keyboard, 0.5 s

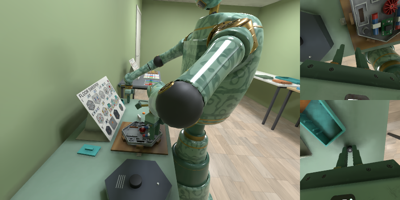R -164 493 1142, -1 100 0, 3 0 100, 14. L 45 390 527, 0 100 0, 53 0 85, 32. Base. Camera 512, 2 38 92, 100 -6 0

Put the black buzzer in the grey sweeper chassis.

R> a5 r55 s46 e3 x14
